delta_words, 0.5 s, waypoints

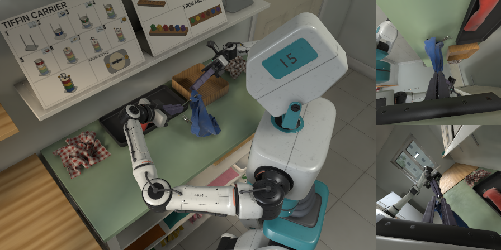R 32 890 1020, -61 16 -78, -42 77 48, 18. L -31 921 929, 63 47 62, -69 -3 73, 3. Base. Camera 1942, 0 74 67, 100 0 0

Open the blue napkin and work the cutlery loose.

R left 11 down 3 near 15 tipaway 0 close 3 L right 0 tipaway 0 close 3 B500500500
